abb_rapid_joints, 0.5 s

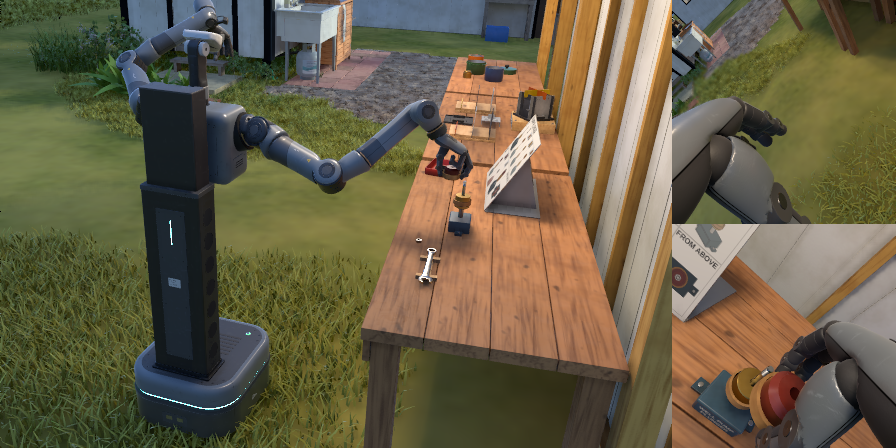R joints -30 64 74 83 38 -94 25, 133 -848 1045, -1 -1 -100, 17 -99 0, 50, tips 17 11 124, 26 78 124, 6 77 125, -14 43 56. L joints 98 70 -50 101 85 -99 52, 577 184 1253, 0 0 -100, -100 -1 0, 96, tips 17 13 122, 29 -106 123, 6 -107 125, -18 -107 121. Torso joints 567. Base. Camera -1837 -1077 1719, 87 27 -41, 31 -95 4
T_ROB_R: MoveAbsJ [-29.7,64.3,74.1,82.6,38.4,-94.0,25.1], vmax, fine, tool0;
T_ROB_R: g_MoveTo 50.1;
T_ROB_R: Set_thumb [16.9,11.1,123.6];
T_ROB_R: Set_index [26.4,78.0,124.5];
T_ROB_R: Set_middle [5.6,77.3,124.6];
T_ROB_R: Set_ring [-13.6,43.1,56.2];
T_ROB_L: MoveAbsJ [97.8,70.1,-49.8,100.5,85.3,-98.6,52.2], vmax, fine, tool0;
T_ROB_L: g_MoveTo 96.0;
T_ROB_L: Set_thumb [16.9,12.7,121.9];
T_ROB_L: Set_index [29.1,-106.0,123.5];
T_ROB_L: Set_middle [5.6,-106.9,124.6];
T_ROB_L: Set_ring [-18.0,-107.0,121.0];
Set_torso [567.0];
Set_base [0.0,0.0,0.0];

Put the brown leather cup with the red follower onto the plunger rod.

T_ROB_R: MoveAbsJ [-26.4,72.6,67.7,68.2,39.7,-86.7,24.1], vmax, fine, tool0;
T_ROB_R: g_MoveTo 35.2;
T_ROB_R: Set_thumb [18.5,31.1,120.8];
T_ROB_R: Set_index [25.4,68.4,122.9];
T_ROB_R: Set_middle [5.6,67.6,122.6];
T_ROB_R: Set_ring [-13.4,43.2,56.3];
T_ROB_L: MoveAbsJ [97.8,70.2,-49.8,100.5,85.4,-98.6,52.2], vmax, fine, tool0;
